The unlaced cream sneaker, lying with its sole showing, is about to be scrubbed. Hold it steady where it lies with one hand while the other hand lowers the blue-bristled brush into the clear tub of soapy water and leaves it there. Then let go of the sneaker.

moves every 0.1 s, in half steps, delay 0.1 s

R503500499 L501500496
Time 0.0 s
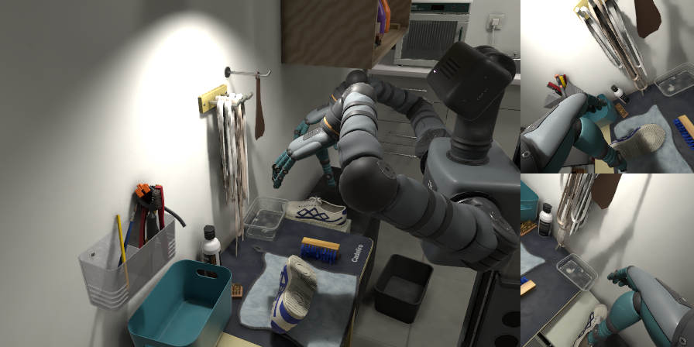C527 R535623535500600500402500519096t515488623i521606624m504606625r487607622l472604602e616603551 L518607450500600500598500481096t515512623i521394624m504394625r487393622l472396602e534570379

Rt500499499i500502499
Rt500492497i500509496m500505498r500503499
Rt499484492i500518490m500514492r500509495l499505497
R503498497t500480487i500521486m500517489r500516490l499511492
Rt500483487i500517487m500515488r500517488l498518484
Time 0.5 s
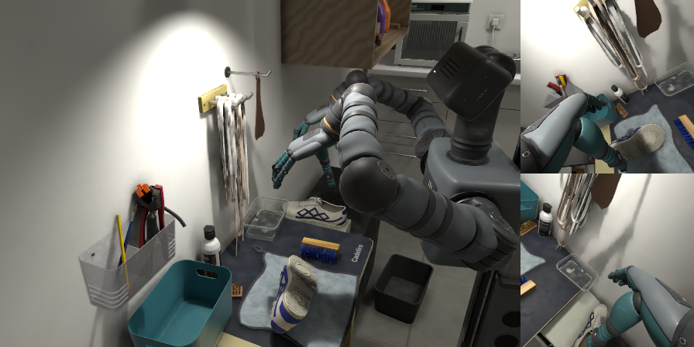C527 R535623535500600500402500519096t515477618i521615620m504615621r487612619l471607601e616603551 L518607450500600500598500481096t515512623i521394624m504394625r487393622l472396602e534571379

Rt498491491i500510490m500509492l499514487
Rt497496495i500505494m500508493r500507494
Rr500506495l499504495
Rt502500499i500499500m500501499r500502498l500501499
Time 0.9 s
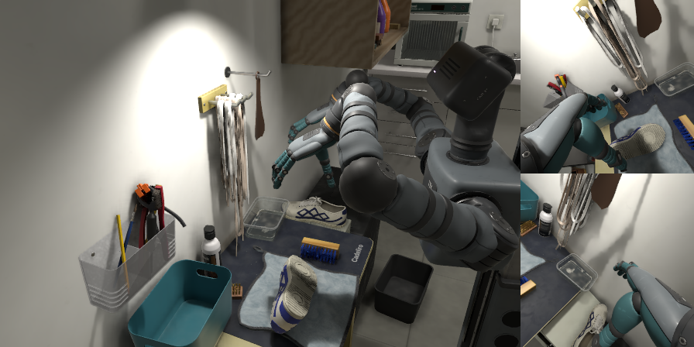C527 R536622535500600500402500519096t513465608i521629608m504627611r487627608l470622587e616603551 L518607450500600500598500481096t515512623i521394624m504394625r487393622l472396602e534571379

R502492484t503505505i500492507m500492507r500494504l502495505 L504494491500502504500
R502478462501502503500t502511509i500489509m500489509r500494505 L505484481503504510500
R501464442t501506506i500499501m500499500l501498503 L506476468505506515500
R500454427501502503500t500512507i500494502m500497500r500495504l500497503 L506470457506506517500
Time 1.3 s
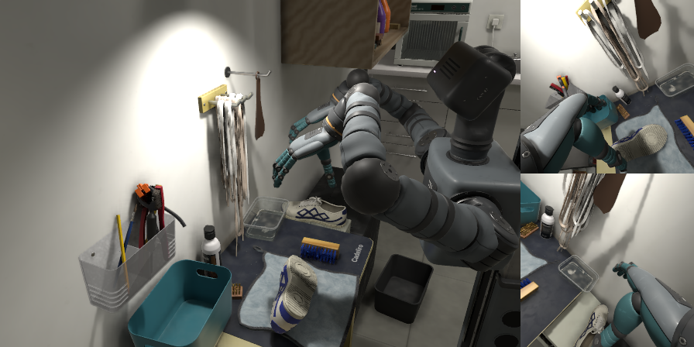C527 R535619530499600500402499520096t515471613i521621614m504622616r487624610l471618591e603612552 L518605448495600501598505479096t515512623i521394624m504394625r487393622l472396602e535570375

R499450418501504503500t500499500i500497502m500497502e394490485 L506468455507508520500
R499452418501504503500t500499499i500496503m500497503e420454484 L506470455507508522500
R500454421501502503500t500498499i500499502m500498503 L506472455505508521500
R502454417501502503500t500502501i500501500m500501500e455418478 L504472456505508519500
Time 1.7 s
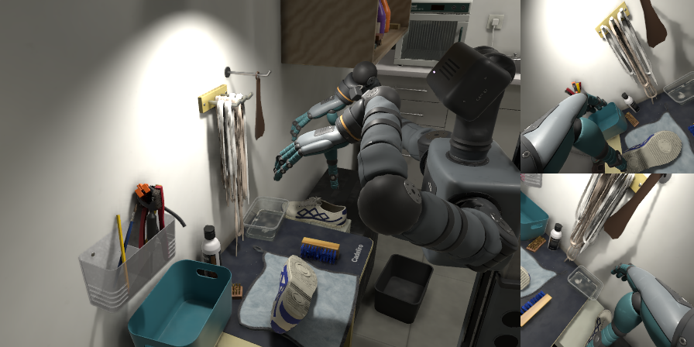C527 R535611515497600501402497522096t515474615i521619616m504620616r487620613l472614595e587608549 L518599440482598506595519475096t515512623i521394624m504394625r487393622l472396602e539571366

R501456413500504504500t500511505i500494503m500496502e461410472 L502476456505508519500
R500462416t500501500i500499500m500499500e462422466 L502478456505508519500
R499472420499502502500m500499501e463432462 L501484460504506517500
R499488431499502502500i500503499e474446468 L496494466503506514500
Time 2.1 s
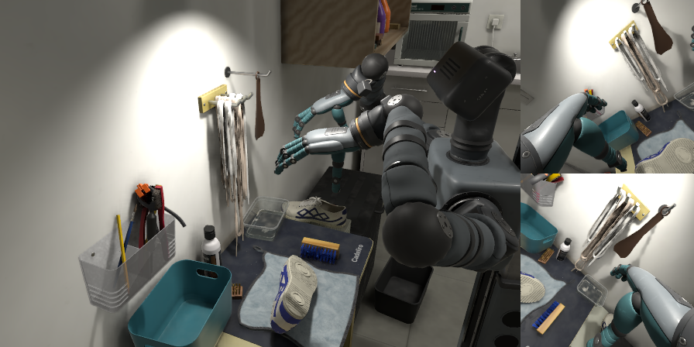C527 R534601495495600502403495524096t515479617i521616617m504618617r487619614l472614595e575587541 L518593430467593513589536470096t515512623i521394624m504394625r487393622l472396602e546577351

R502502445499502504500e486458475 L493506474502506511500
R503518465t500499500e500476489 L491514486503504508500
R503526482e507490498 L493516497502502505500
R502518494500500500500e506498502 L497512501
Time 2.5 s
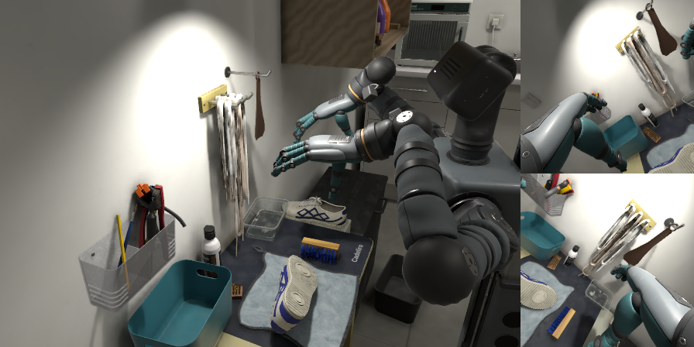C527 R534603484493600502404493526096t515476616i521618617m504619618r487619614l472614595e574581538 L515594425460590516584543468096t515512623i521394624m504394625r487393622l472396602e548583345

hold
hold
hold
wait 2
L504498500
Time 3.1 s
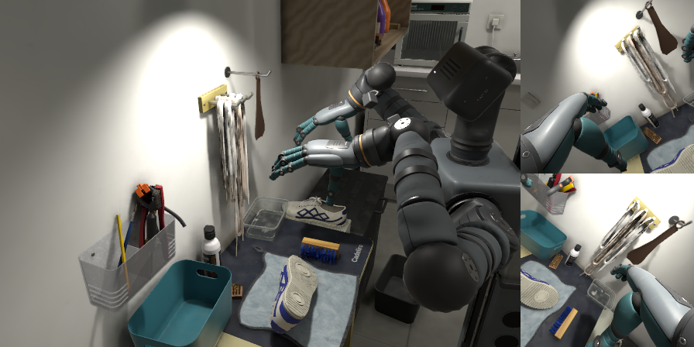C527 R534604484493600502404493526096t515475616i521618617m504619618r487619614l472614595e575581538 L515595425460590516584543468096t515512623i521394624m504394625r487393622l472396602e548583345

R504498500
hold
hold
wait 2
R502506501 L502504501
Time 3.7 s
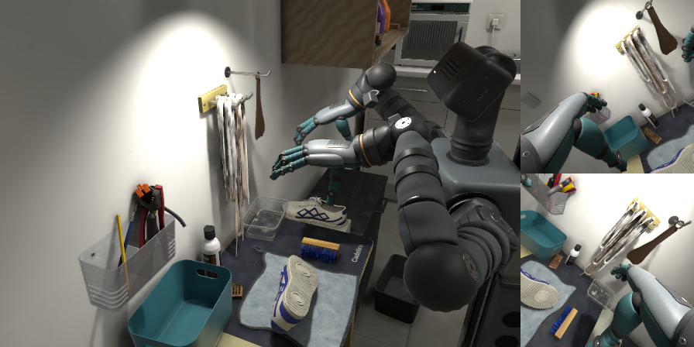C527 R534604484493600502404493526096t515475616i521618617m504619618r487619614l472614595e575580538 L515595425460590516584543468096t515512623i521394624m504394625r487393622l472396602e548583345

R502514501e500516500 L502512501e499512502
R502522501e498526499 L503522499e500524500
R503530499e498534499 L503530499e499534502
R503538499e498540499 L503540499e499540502
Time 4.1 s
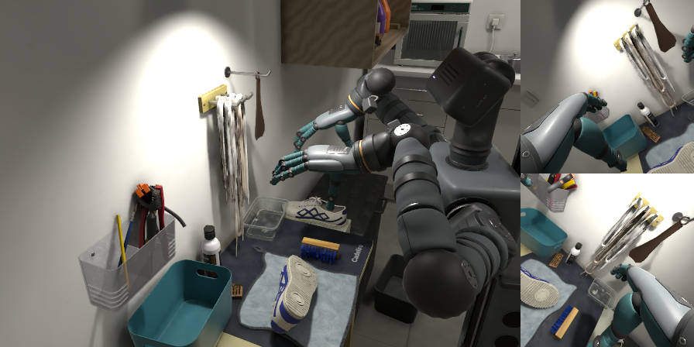C527 R534609484493600502404493526096t515475616i521618617m504619618r487619614l472614595e575585538 L515600425460590516584543468096t515512623i521394624m504394625r487393622l472396602e548588345

R503546499e499546502 L502546501e498544499
R502550501e499546502 L502550501e498544499
R502544501e499542502 L503544499e498542499
R502538501e500540500 L503538499e498538499
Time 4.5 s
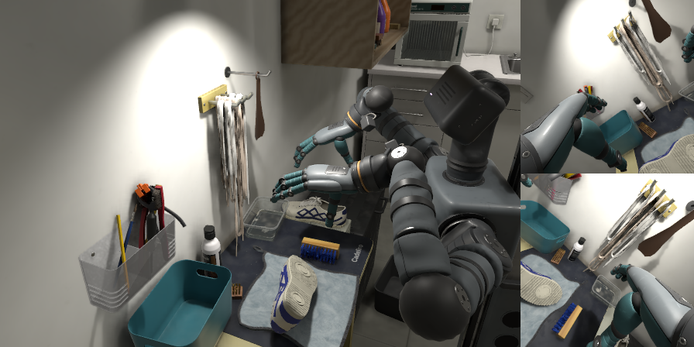C527 R534619484493600502404493525096t515475616i521618617m504619618r487619614l472614595e575595539 L515611425460590516584543468096t515512623i521394624m504394625r487393622l472396602e548597345

R503534499e500538500 L502534501e499536502
R503538499e500540500 L502538501e499538502
R502540501e500542500 L502540501e497540501
R502538501e500542500 L503538499e497540501
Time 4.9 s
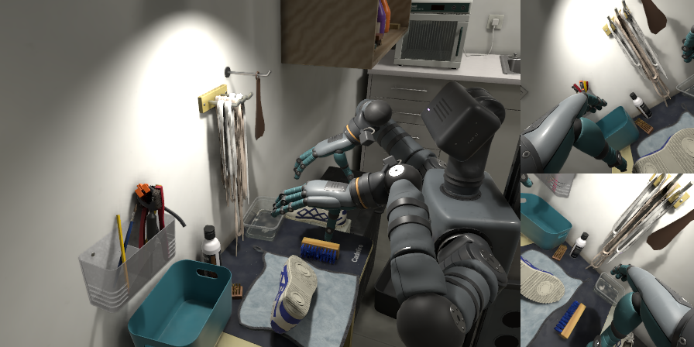C527 R534628484493600502404493525096t515475616i521618617m504619618r487619614l472614595e575603539 L515619425460590516584543468096t515512623i521394624m504394625r487393622l472396602e548606345

R502536501e498540499 L503536499e499540502
R503536499e498538499 L503536499e499538502
R503536499e500538500 L502536501e499536502
R503540499e500540500 L502540501e499540502
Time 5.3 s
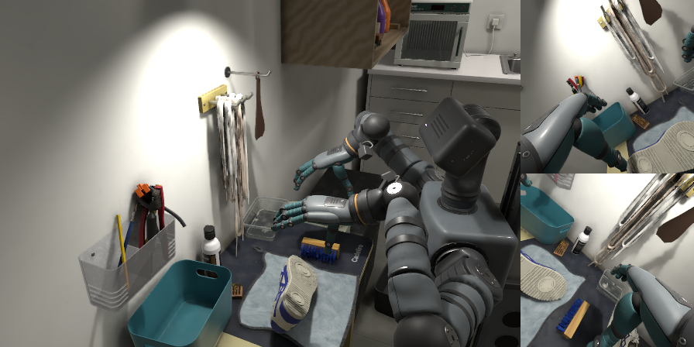C527 R534636484493600502404493525096t515475616i521618617m504619618r487619614l472614595e575612539 L515627425460590516584543468096t515512623i521394624m504394625r487393622l472396602e548614345

R502540501e500542500 L502540501e497542501
R502540501e500542500 L503540499e497540501
R502538501e498540499 L503538499e499538502
R503536499e498538499 L502536501e499538502
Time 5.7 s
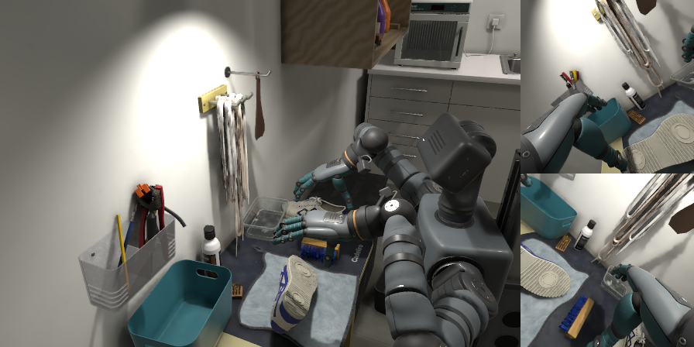C527 R534645484493600502404493526096t515475616i521618617m504619618r487619614l472614595e575621539 L515636425460590516584543468096t515512623i521394624m504394625r487393622l472396602e548623345

R503538499e500540500 L502536501e499538502
R502538501e500542500 L502538501e499540502
R502538501e500542500 L503538499e499542502
R502540501e498542499 L503540499e499542502
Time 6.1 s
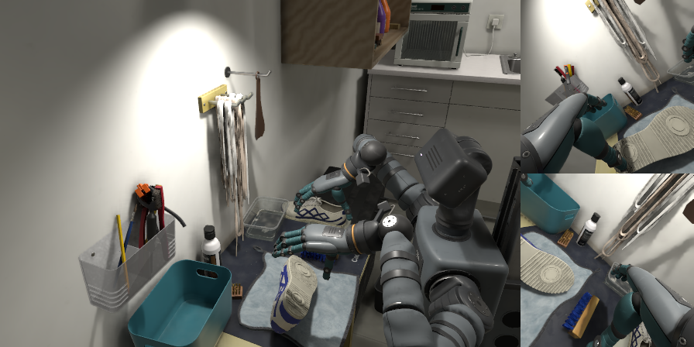C527 R534654484493600502404493526096t515475616i521618617m504619618r487619614l472614595e575629539 L515645425460590516584543468096t515512623i521394624m504394625r487393622l472396602e548632345

R501540498e498542499 L503540499e499540502
R501540498e498542499 L502540501e499540502
R502540501e500542500 L502540501e499542502
R502538501e500542500 L502538501e499542502
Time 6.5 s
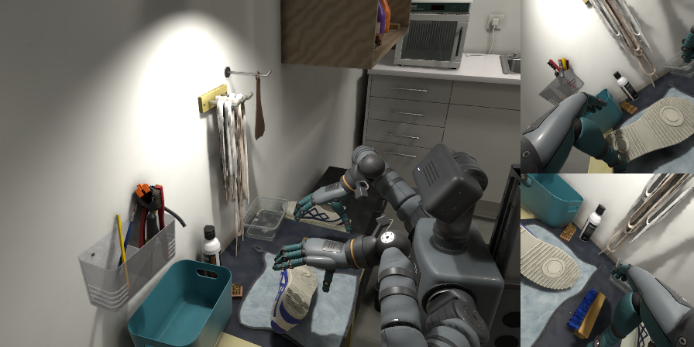C527 R534663484493600502404493525096t515475616i521618617m504619618r487619614l472614595e575638539 L515654425460590516584543468096t515512623i521394624m504394625r487393622l472396602e548641345

R502534501e501540498 L503534499e499540502
R503526499e499534497 L503526499e499532502
R503516499e498522499 L502516501e499520502
Le497510501
